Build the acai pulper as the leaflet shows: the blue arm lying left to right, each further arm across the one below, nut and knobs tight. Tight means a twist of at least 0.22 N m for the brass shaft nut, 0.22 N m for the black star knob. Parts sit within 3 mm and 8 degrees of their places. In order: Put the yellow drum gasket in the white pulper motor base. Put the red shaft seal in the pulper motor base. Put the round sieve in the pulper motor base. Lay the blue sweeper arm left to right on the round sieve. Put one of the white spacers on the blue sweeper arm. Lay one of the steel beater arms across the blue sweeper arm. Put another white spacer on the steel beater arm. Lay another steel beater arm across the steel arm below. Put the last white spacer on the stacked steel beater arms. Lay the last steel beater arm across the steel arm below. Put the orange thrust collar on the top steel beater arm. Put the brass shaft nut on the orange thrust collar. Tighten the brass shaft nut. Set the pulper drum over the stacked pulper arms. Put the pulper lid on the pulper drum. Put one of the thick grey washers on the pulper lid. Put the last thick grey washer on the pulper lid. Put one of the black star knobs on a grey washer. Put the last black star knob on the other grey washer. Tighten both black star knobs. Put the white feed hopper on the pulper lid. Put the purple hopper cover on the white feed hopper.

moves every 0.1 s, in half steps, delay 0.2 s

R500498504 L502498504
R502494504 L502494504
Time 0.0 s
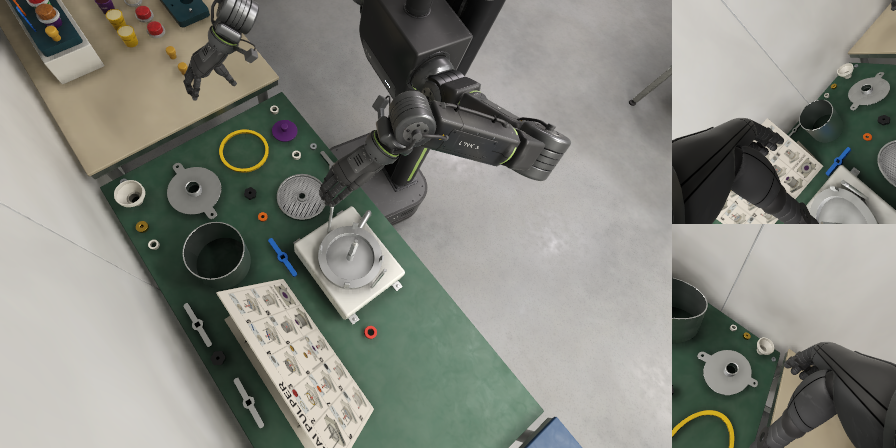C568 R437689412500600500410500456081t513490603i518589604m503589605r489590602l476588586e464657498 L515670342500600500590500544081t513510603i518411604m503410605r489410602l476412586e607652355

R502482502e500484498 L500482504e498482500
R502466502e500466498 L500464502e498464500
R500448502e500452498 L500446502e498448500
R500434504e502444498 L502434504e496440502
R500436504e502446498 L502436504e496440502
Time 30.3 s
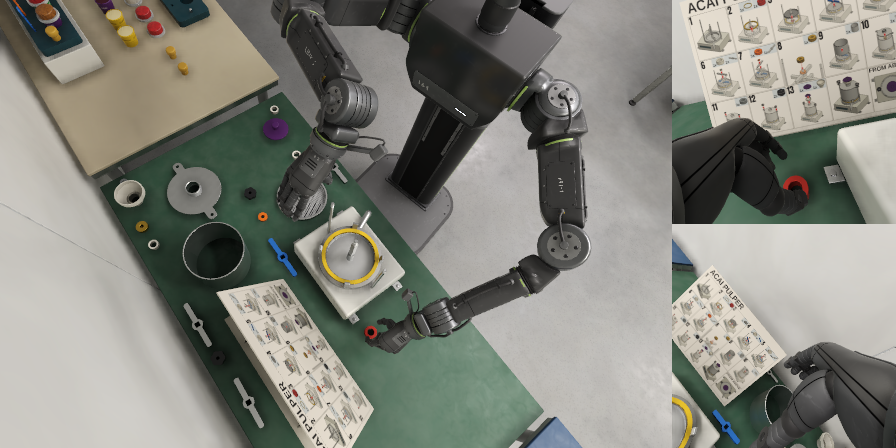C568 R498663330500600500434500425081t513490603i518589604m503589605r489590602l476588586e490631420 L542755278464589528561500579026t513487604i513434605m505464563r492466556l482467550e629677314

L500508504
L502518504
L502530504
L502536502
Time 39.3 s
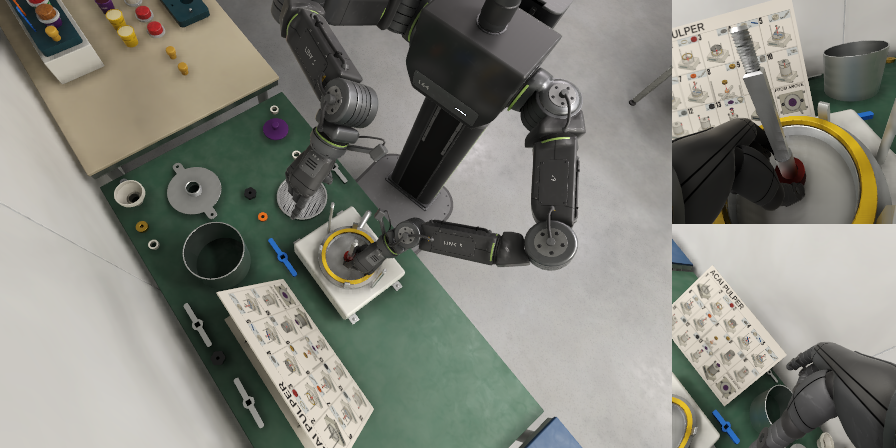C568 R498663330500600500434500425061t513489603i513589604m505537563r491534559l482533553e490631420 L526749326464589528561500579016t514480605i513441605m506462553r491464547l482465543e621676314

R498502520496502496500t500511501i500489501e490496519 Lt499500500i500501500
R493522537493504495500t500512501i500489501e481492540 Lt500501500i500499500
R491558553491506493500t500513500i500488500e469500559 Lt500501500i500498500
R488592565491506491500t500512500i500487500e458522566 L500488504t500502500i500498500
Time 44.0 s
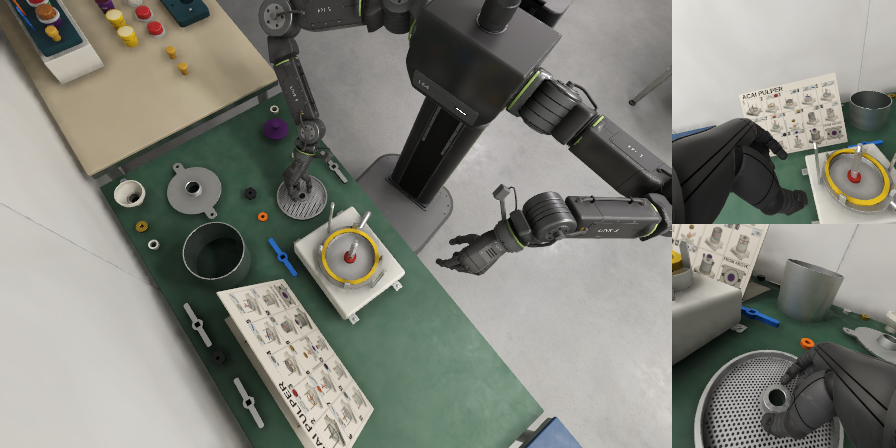C568 R490766380526591467420500440024t513514605i512564605m505537562r492534556l482533550e475684467 L569684312464589528561500579026t513487605i513434605m505463562r492466555l482467550e674655329

hold
Rt499505500i500496500
hold
Ri500496500
Rt499505500i500496500
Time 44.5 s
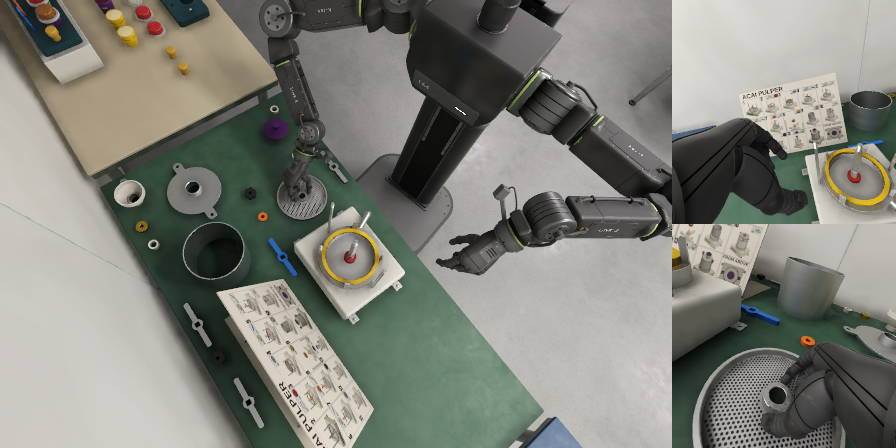C568 R490766380526591467420500440024t513514605i512564605m505537562r492534556l482533550e475684467 L569684312464589528561500579026t513487605i513434605m505463562r492466555l482467550e674655329

Rt499505500i500496500
Rt499505500i500501500
Rt499506500
Rt500510498i501490498m500500499r500500499l500500499
Rt501520494i503480495m500500497r500500497l500500498
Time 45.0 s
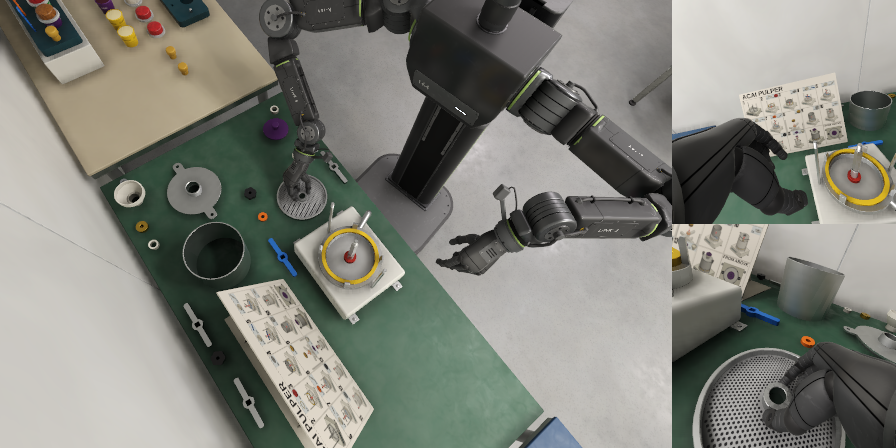C568 R490766380526591467420500440017t513519605i512561605m505536562r492534556l482533550e475684467 L570684312464589528561500579026t513487605i513434605m505463562r492466555l482467550e674655329

R500502500t502527490i504473491l501500498
R502488500m500500497l501500498
R502466500t501527490i504474491m500500497r500500498l501501498e495480507
R500434500t501523492i503477492r500500498e491460511
R500402502t503524491i503475491m500500497r500500498l500500498e490444521
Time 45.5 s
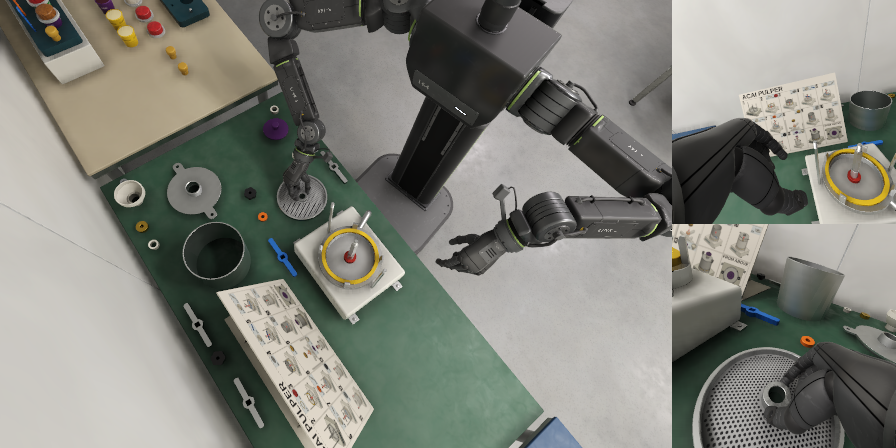C568 R490765380526591467420500440013t513522604i514559605m505537558r492534553l482533548e475684467 L569684312464589528561500579026t513487605i513434605m505463562r492466555l482467550e674655329

R500376502t505525491i501474490r500500498l500500498e491432531
R502364502t506526491i504474490m500500497r500500498e495432533
R502360502t503517493r500500498l500500498e497430536
R502364502i500488495r500501498l500500498e501438534
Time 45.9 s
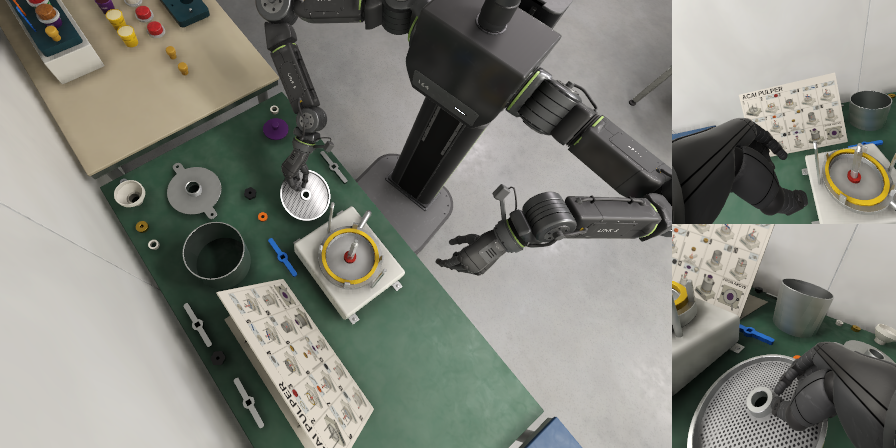C568 R490746380525591466420500440000t513536600i517543601m505537555r492534550l482534545e474673472 L569684312464589528561500579026t513487605i513434605m505463562r492466555l482467550e674655329

R502368502t500490504i496511504m500500508r500500506l500499505e503442532
R502406502t501495504i497507504
Ri498504503
Rt501502501i500499501
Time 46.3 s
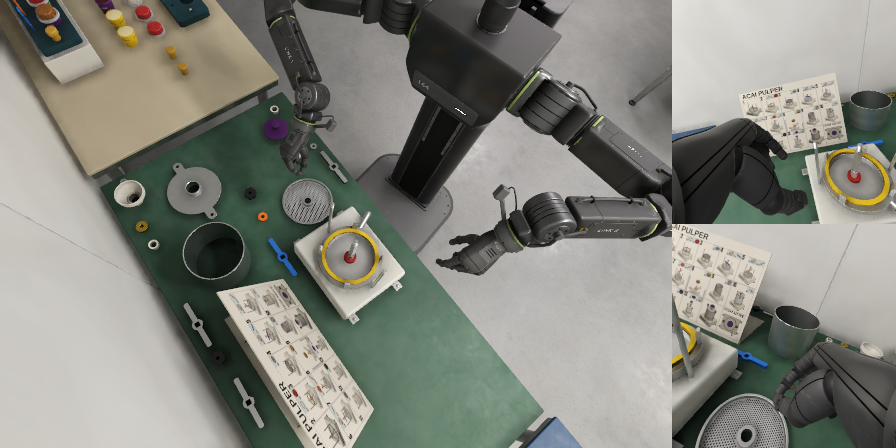C568 R490724380525591466420500440000t512532603i514549604m505536560r492533554l482533548e474663478 L569684312464589528561500579026t513487605i513434605m505463562r492466555l482467550e674655329

Rt500504500i500496500
Rt500504500i501495500
Rt500493500i500504500
R504498500t500487500i499511500
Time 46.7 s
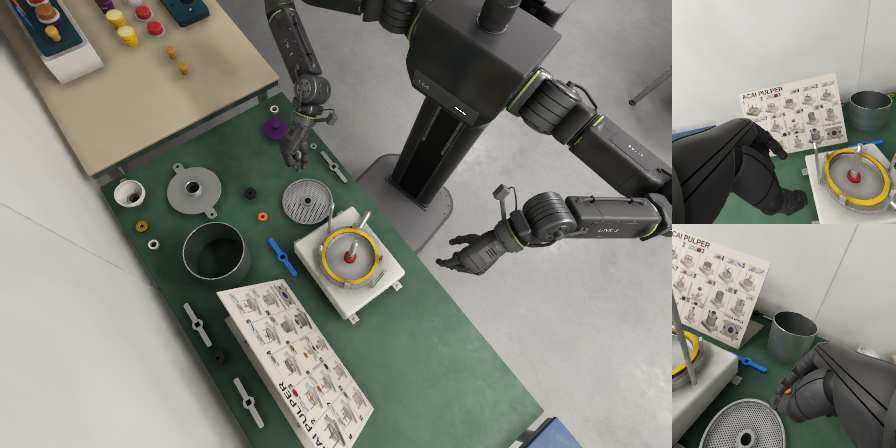C568 R490723380525591466420500440000t513534604i514547605m505537562r492534556l482533550e474663478 L569684312464589528561500579026t513487605i513434605m505463562r492466555l482467550e674655329

R508508497t500482500i499517500
R511538493t500485500i499515500
R513572491
R513596489
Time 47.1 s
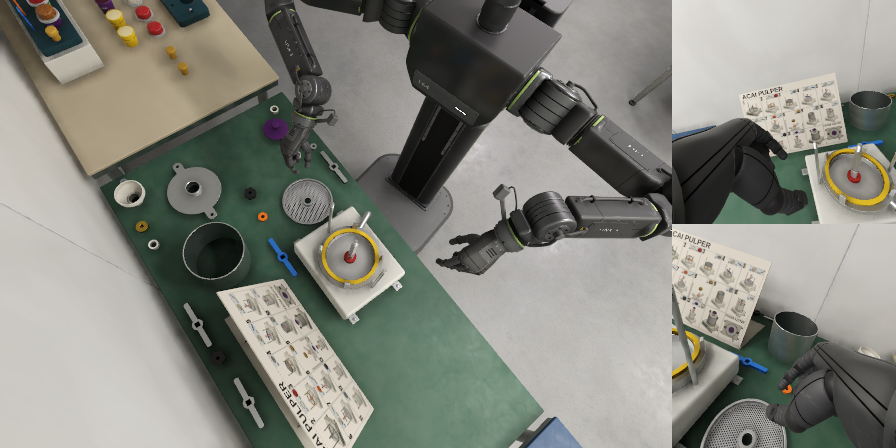C568 R491725379526591466420500440018t513518604i513561606m505537562r492534556l482533550e474664477 L570684312464589528561500579026t513487605i513434605m505463562r492466555l482467550e674655329

R515606489i500501500e496550452
R515608491e500556454
R513602493e502554458
R512588495e505550465
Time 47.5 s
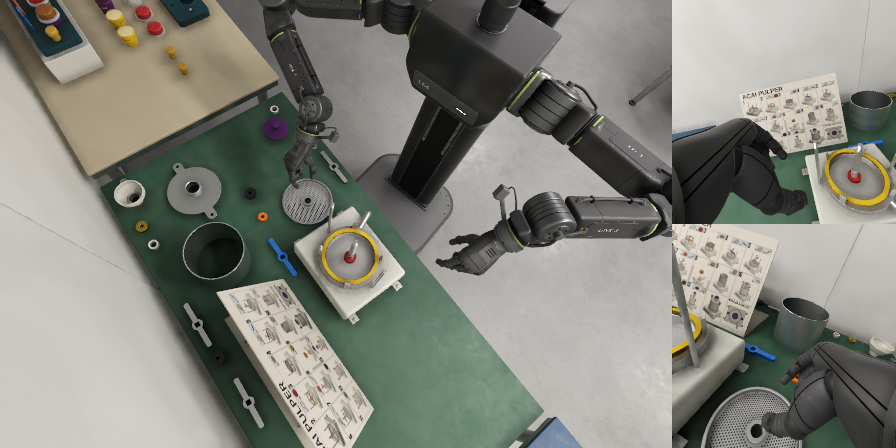C568 R493740377526591467420500439024t513514604i513565605m505537562r492534556l482533550e473670471 L569684312464589528561500579026t513487605i513434605m505463562r492466555l482467550e674655329

R508568497e506540473
R504540500
hold
hold
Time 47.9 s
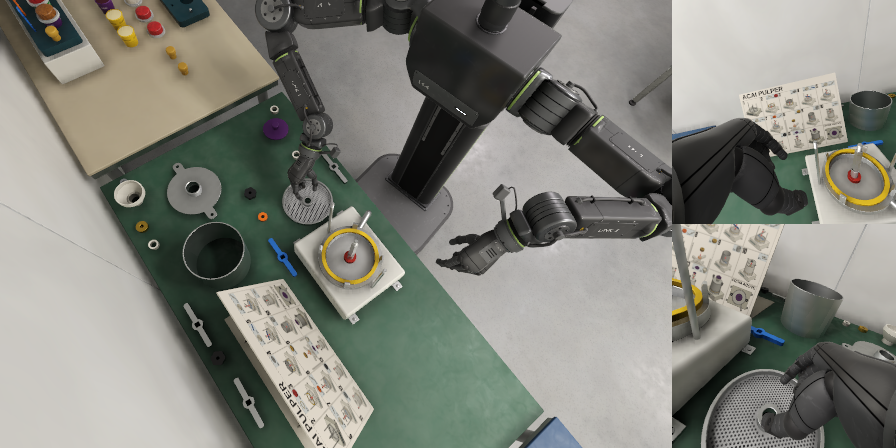C568 R495754376526591467420500439024t513514604i513565605m505537562r492534556l482533550e474678465 L569684312464589528561500579026t513487605i513434605m505463562r492466555l482467550e674655329

hold
R500522502
R500544502
R500560502
R500558502
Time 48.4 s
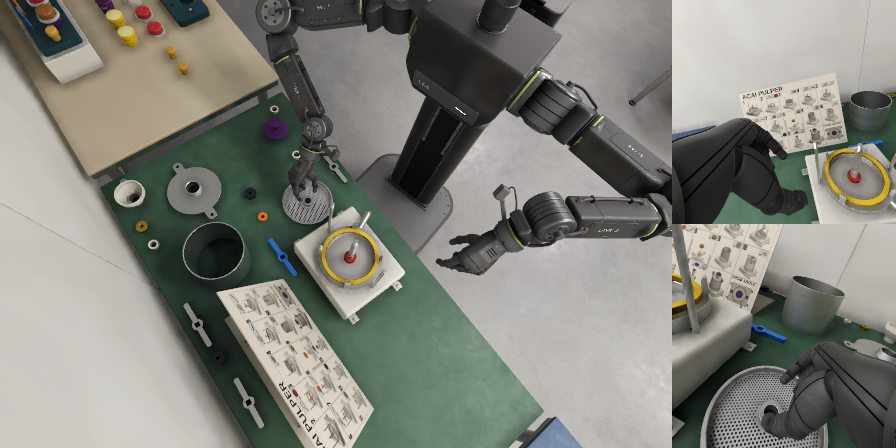C568 R495756376525591466420500440024t513514604i513565605m505537562r492534556l482533550e474680464 L570684312464589528561500579026t513487605i513434605m505463562r492466555l482467550e674655329

R500540502
hold
hold
hold
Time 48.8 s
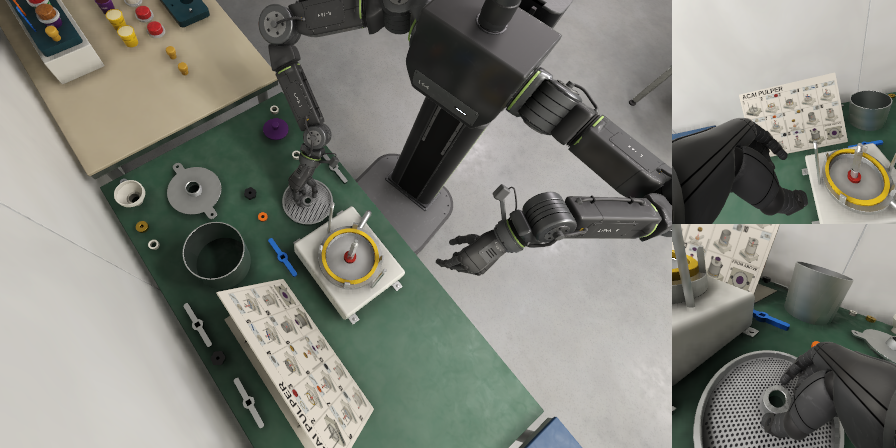C568 R495766376526591467420500439024t513514604i513565605m505537562r492534556l482533550e476686462 L569684312464589528561500579026t513487605i513434605m505463562r492466555l482467550e674655329

hold
Rt500503500i500497500
Rt500505500i500495500
hold
Rt500505500i500494500
Rt500499500i500494500
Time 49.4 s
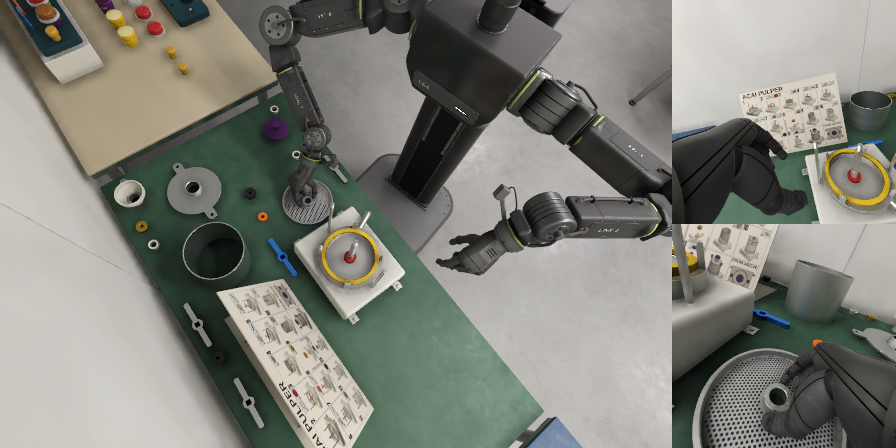C568 R495766376525591466420500440022t513515604i513564606m505537562r492534556l482533550e476686462 L570684312464589528561500579026t513487605i513434605m505463562r492466555l482467550e674655329

Ri500494500
Ri500493500
Ri500493499
Ri500492499
Rt500506500i501491498
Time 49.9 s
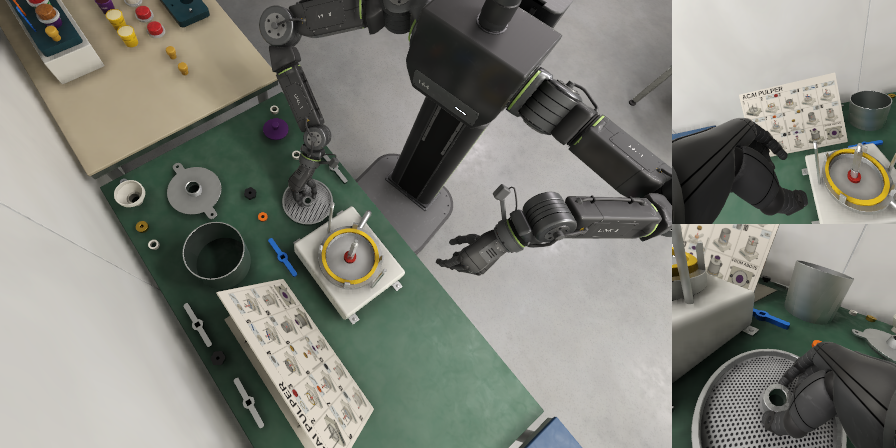C568 R494766376525591466420500440020t513515604i513559606m505537562r492534556l482533550e476686462 L569684312464589528561500579026t513487605i513434605m505463562r492466555l482467550e674655329

R502498504t501516497i502482495m500500498r500500498l500500498e497494494
R502480504t502526493i504474490m500500497l501500498e494482501
R502454504t502527491i505472487r500500497e493472507
R500418502t502524493i504476490m500500497l501501498e487450517
R502390502t503526491i505474488m500500497r500500498
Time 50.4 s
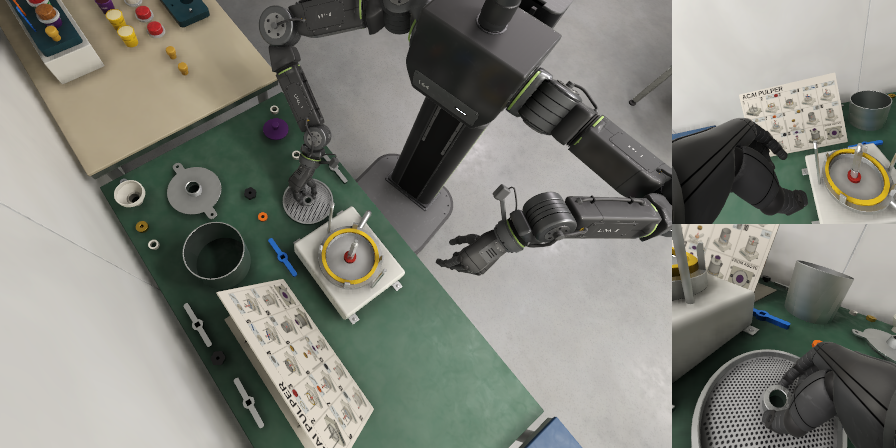C568 R495766376525591467420500440016t513517605i513555606m505537561r492534554l482533549e475685462 L569684312464589528561500579026t513487605i513434605m505463562r492466555l482467550e674655329

R500370502t503527491i504475489r500500498l500500498
R502364502m500500497r500500498l500500498
R500360502r500500498e495428531
R502360500e497430528
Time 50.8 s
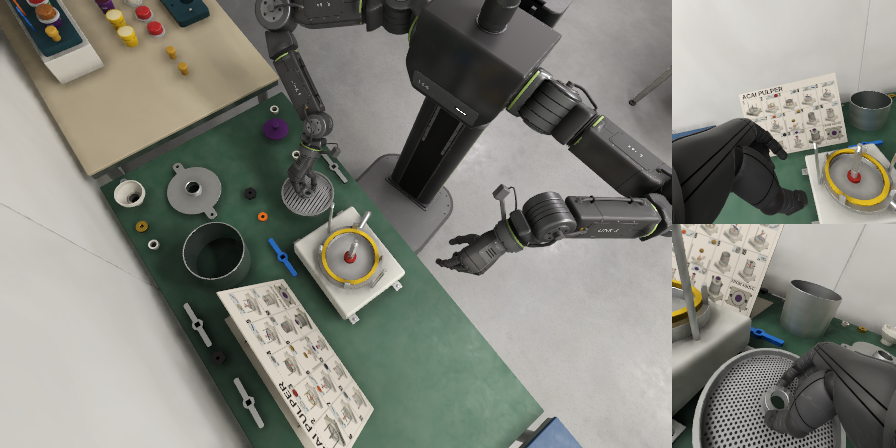C568 R495750376525591466420500440015t511518604i514554606m505537557r492534552l483533547e473676466 L569684312464589528561500579026t513487605i513434605m505463562r492466555l482467550e674655329

R502360500t505526492m500500498r500500498l500500498e498432524
R504362498e504436518
R509364489e502440504
R516366478t506526492m500501499r500501499l500501499e501438488
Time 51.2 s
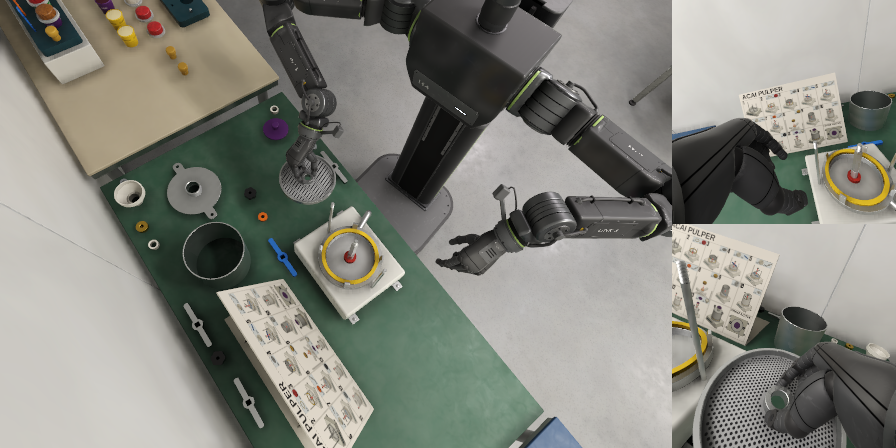C568 R495724376525591466420500440015t511518604i515554606m505537554r492534549l482533544e473662472 L569684312464589528561500579026t513487605i513434605m505463562r492466555l482467550e674655329

R527372461
R537380446
R548392429
R555406419r499501499l500501500
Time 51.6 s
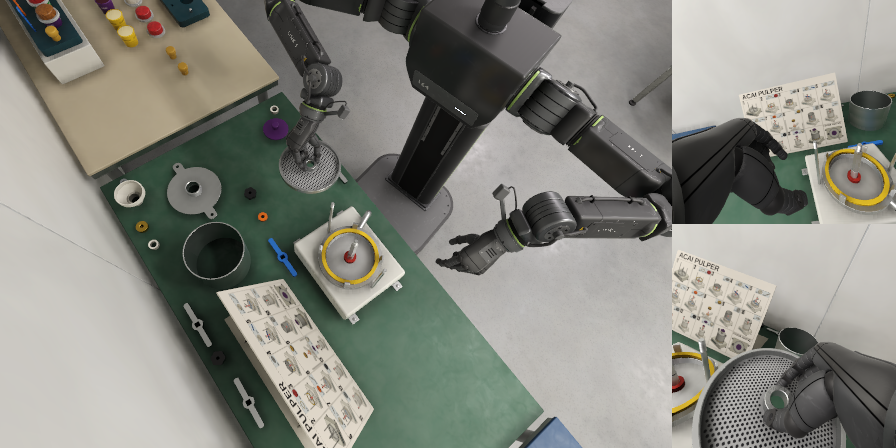C568 R497704373525591466420500440016t513518604i515554606m505537553r492534548l482534543e473654470 L569684312464589528561500579026t513487605i513434605m505463562r492466555l482467550e674655329

R562424408e516444382
R565444402e527450373
R569472395e532468369
R571498393e540484368
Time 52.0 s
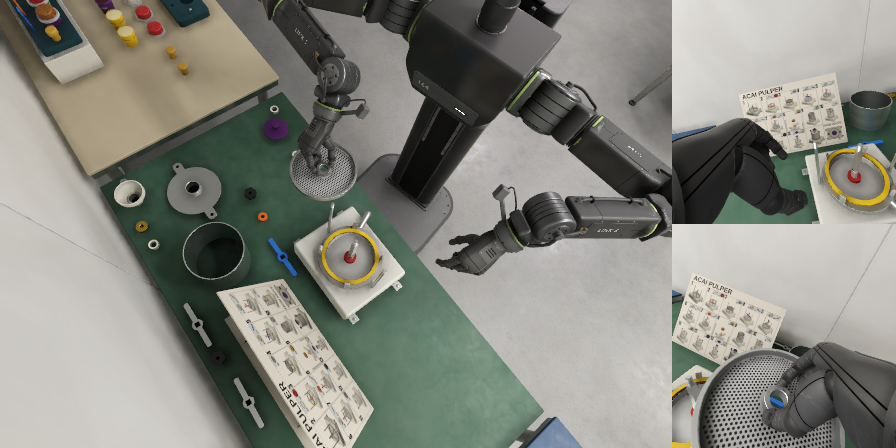C568 R505688359526591467420500440016t514518604i515554606m505538553r491535547l482535543e474645453 L569684312464589528561500579026t513487605i513434605m505463562r492466555l482467550e674655329

R569526395e543508372
R564550404e546522381
R553576419e541540398
R543592438e535550419
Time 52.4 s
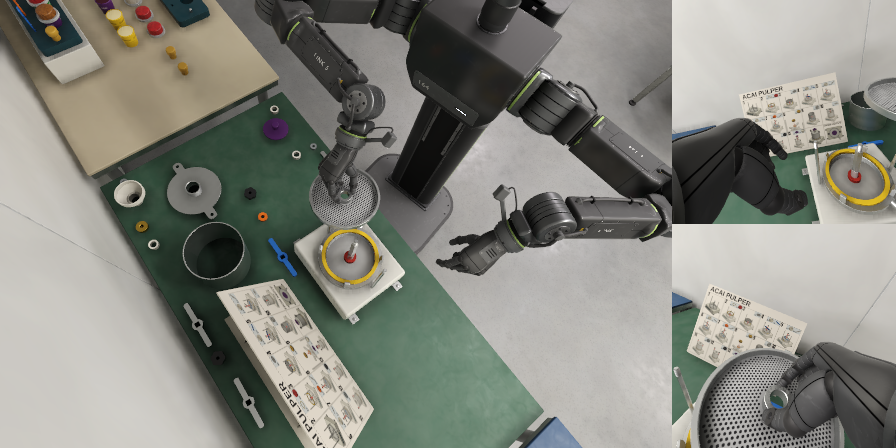C568 R518688338526591467420501439016t514518604i515554606m505538553r491535547l482535543e482641426 L570684311464589528561500579026t513487605i513434605m505463562r492466555l482467550e674655329

R527594461
R513582483
R504554498
hold
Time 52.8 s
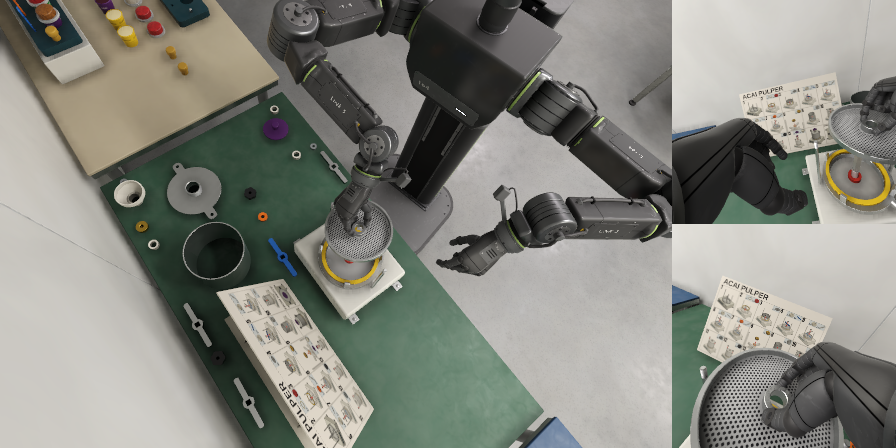C568 R525701328526591467420501440016t514518604i515554606m505538553r491535547l482535543e487647416 L570684311464589528561500579026t513487605i513434605m505463562r492466555l482467550e674655329

hold
R500500504
hold
hold
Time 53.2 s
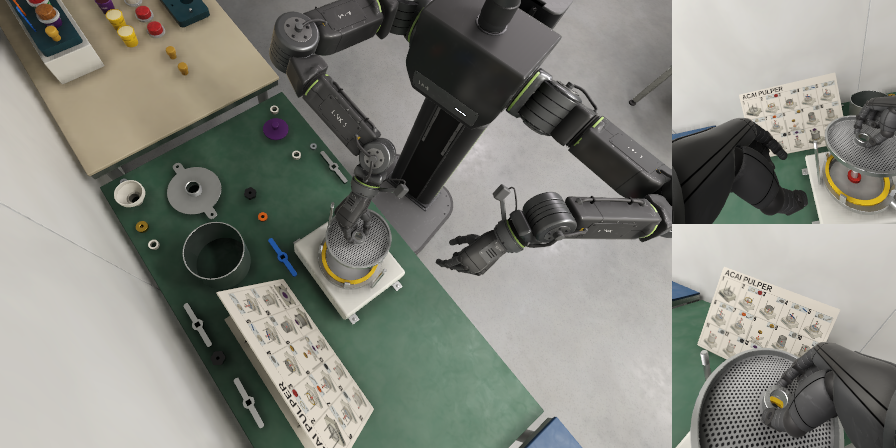C568 R526708327526591467420500440016t514518604i515554606m505538553r491535547l482535543e487652414 L570684312464589528561500579026t513487605i513434605m505463562r492466555l482467550e675655329

hold
hold
R499496506
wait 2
R498498504
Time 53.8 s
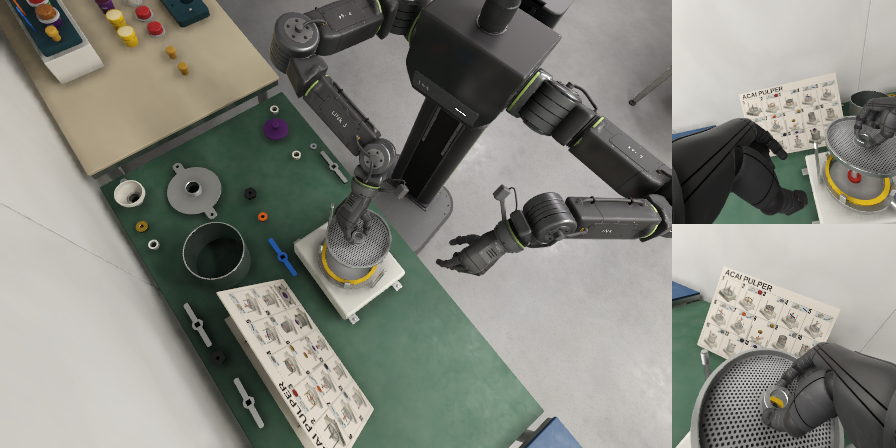C568 R526708327526591467420500440016t514518604i515554606m505538553r491535547l482535543e487652414 L570684311464589528561500579026t513487605i513434605m505463562r492466555l482467550e674655329

hold
hold
R498502500506500501500
R496510496512500503500
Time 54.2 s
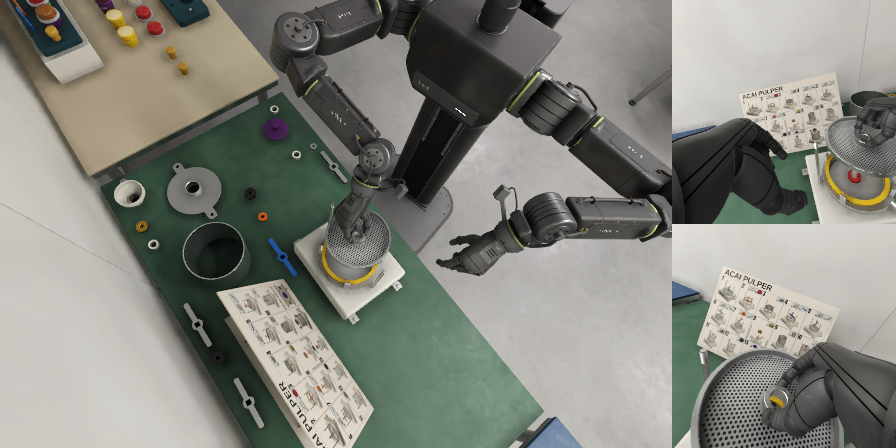C568 R525708327526591467420500440016t514518604i515554606m505538553r491535547l482535543e487652414 L570684311464589528561500579026t513487605i513434605m505463562r492466555l482467550e674655329

R498522496
R498532498506500503500
R500544502e507520487
R498552504e505526490
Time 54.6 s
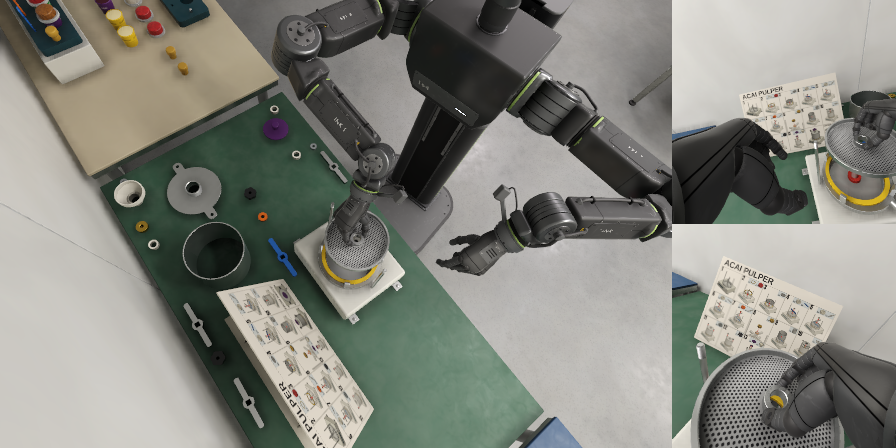C568 R525712326524593472420502440016t514518604i515554606m505538553r491535547l482535543e488654412 L570684311464589528561500579026t513487605i513434605m505463562r492466555l482467550e674655329

R501558506e505532490
R500558504e505538490
R500560504t504527491r500501499e505538491
R500558504e505536493
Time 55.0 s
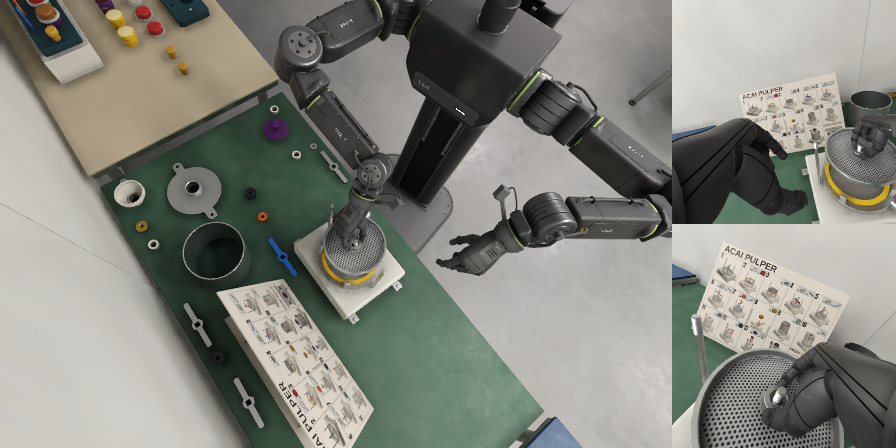C568 R525722326524593472420502440016t515518604i515554606m505538553r491535547l482535543e489659410 L570684311464589528561500579026t513487605i513434605m505463562r492466555l482467550e675655329

R500560504e507536491
R500558504
R498554504
R500548504
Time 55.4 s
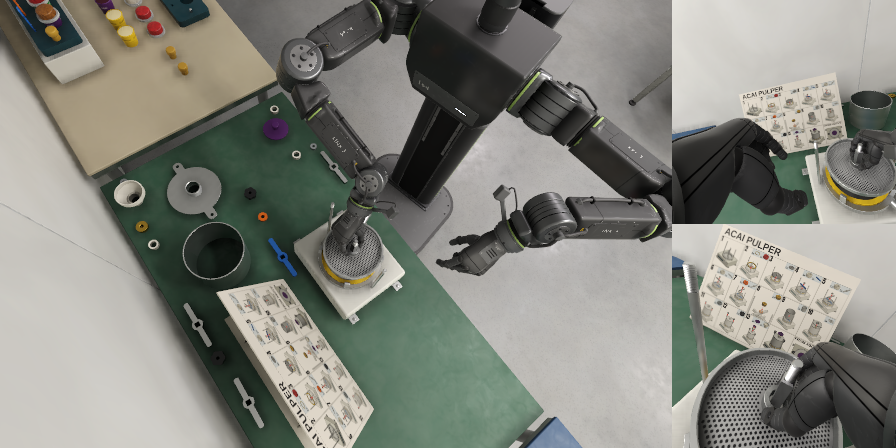C568 R525733326524593472420502440016t516518604i515554606m505538553r491536547l482535543e490665409 L570684311464589528561500579026t513487605i513434605m505463562r492466555l482467550e674655329

R500538504
R500528504
R500516504
hold
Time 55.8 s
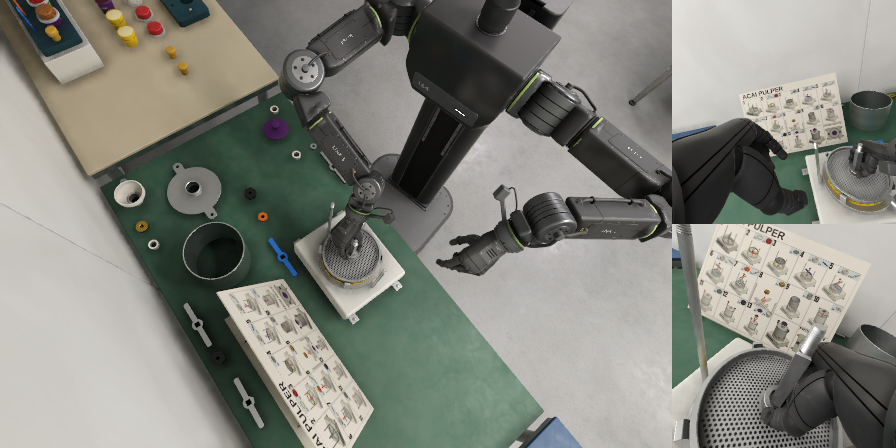C568 R525741326524593472420502440016t516518604i515554606m505538553r491536547l482535543e491670409 L570684311464589528561500579026t513487605i513434605m505463562r492466555l482467550e674655329

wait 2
Rt501514497i501487496
Rt499500500i499500500
Rt500499500i500501500
Rt500499500i500501500
R498502502t500498500i500501500
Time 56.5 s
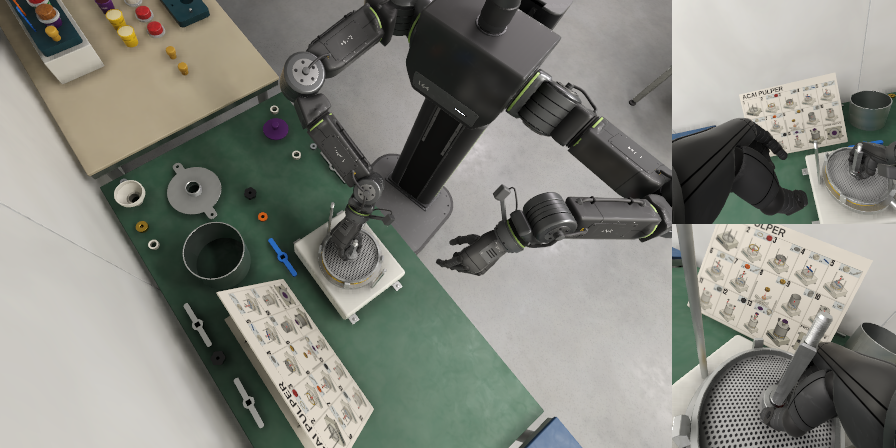C568 R525741326523593472420502440017t516517605i515555606m505538553r491536547l482535543e491671409 L570684311464589528561500579026t513487605i513434605m505463562r492466555l482467550e674655329

Rt500498500i500502500
Rt499494500i500509500m500499503r500499503l500498502
Rt498496500i499511500m500499506l500499502
Rt498499500i498512500m500498506r500498506l501498505
Rt498502500i498510500m500500505l500500503
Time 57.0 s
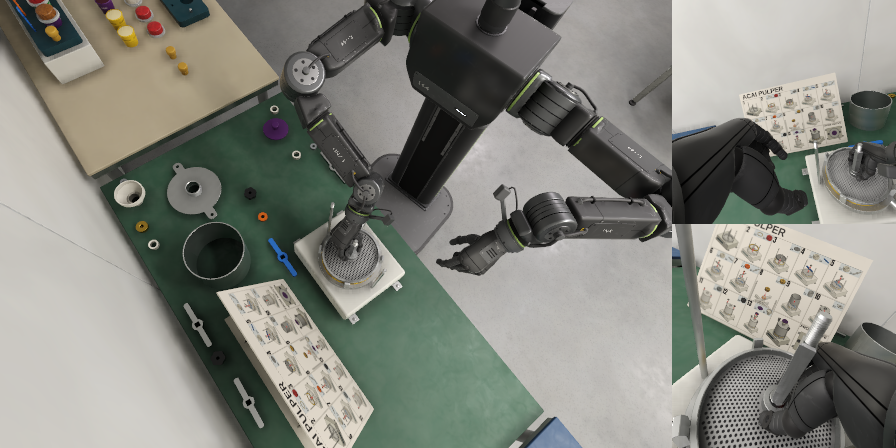C568 R525742326524593472420502440023t515512605i515558605m505537554r491535548l482534544e491671409 L570684312464589528561500579026t513487605i513434605m505463562r492466555l482467550e674655329

Ri497508499m500500504r500500503l500500502
Rt499502500r500500502l500500501
R500490502r500500502l500500501
R498468502t500502500i499502501l501499503e498478500
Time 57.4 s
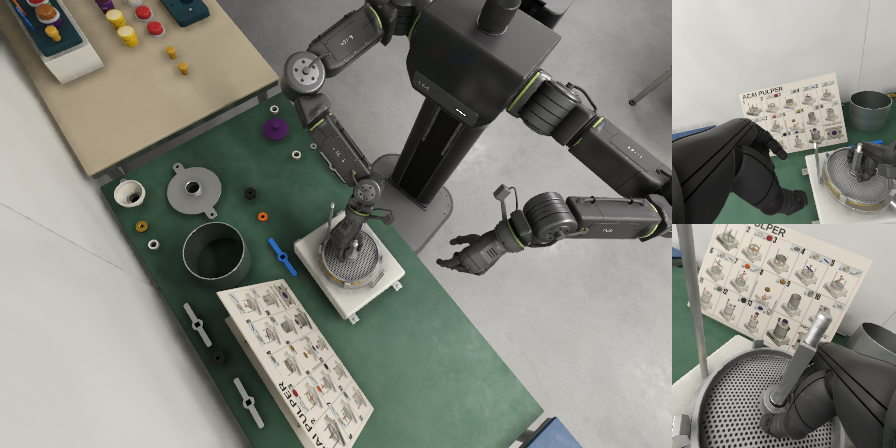C568 R525742326524593472420502440026t513513605i513567605m505536561r491534553l481534547e491671409 L570684312464589528561500579026t513487605i513434605m505463562r492466555l482467550e674655329

R498436502t500509499i501491500m500500499l501500501e492456505
R500406504t500516497i502482498m500500497r500500498l501500499e490438505
R502384504t500498500i501499500m500500501r500500501l500500501e491432509
R502372502i500504501e491426513
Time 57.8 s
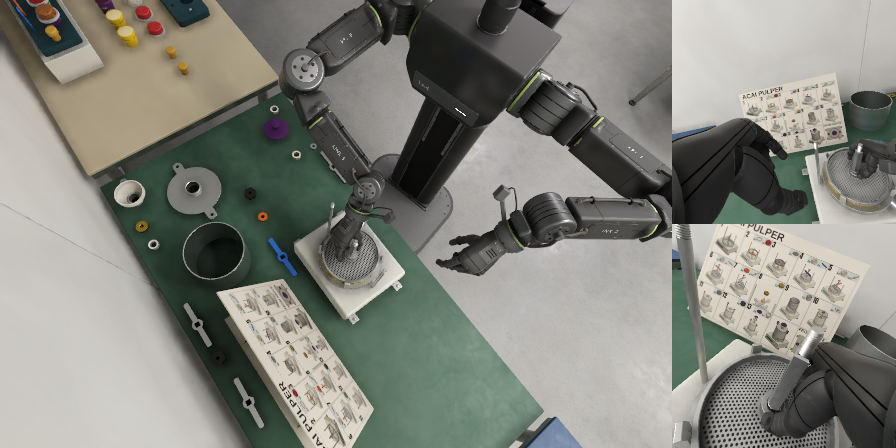C568 R525737326524593472420502440024t513516605i512568605m505536562r491534555l482533549e490668409 L569684311464589528561500579026t513487605i513434605m505463562r492466555l482467550e674655329

R496368502m500500502l500500501e493420517
R490368503
R470396507
R439444510500496498500
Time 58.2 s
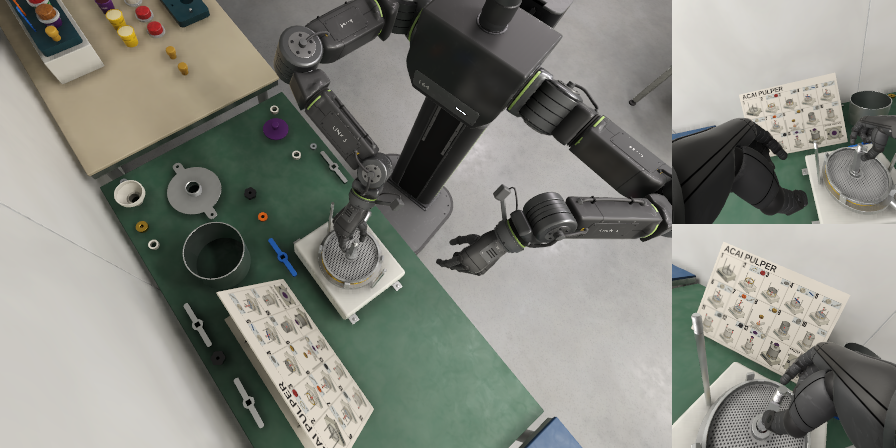C568 R525717326523593472420502440023t513515604i513565605m505536562r491534556l482533550e489655411 L570684312464589528561500579026t513487605i513434605m505463562r492466555l482467550e674655329

R413504512500492498500
R401554511498488498500e462538550
R403582511498486500500e468550543
R407594510496486500500e473554539
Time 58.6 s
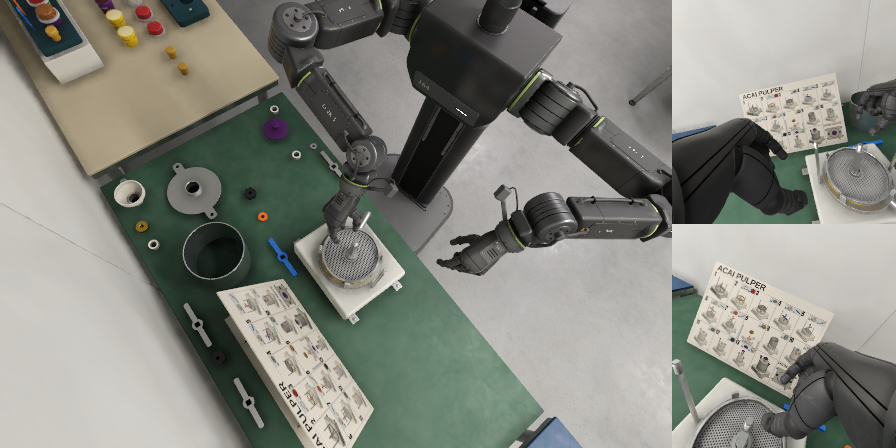C568 R514706327525593473422503437024t513514605i513565605m505536562r491534556l482533550e483652420 L570684312464589528561500579026t513487605i513434605m505463562r492466555l482467550e674655329

R411598512496486500500e479554534
R411598514496486500500
R411598512496486500500
R413600512496486498500
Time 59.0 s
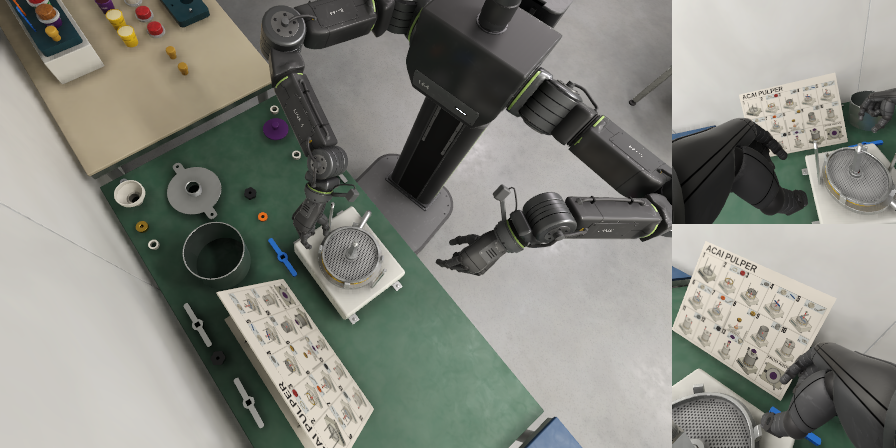C568 R498722328528592473428502431024t513514605i513565605m505536562r491534556l482533550e479660426 L570684311464589528561500579026t513487605i513434605m505463562r492466555l482467550e675655329

R419604511496486498500
R427610511496488500500e509554491
R445604509496488500500
R464594505498490500500
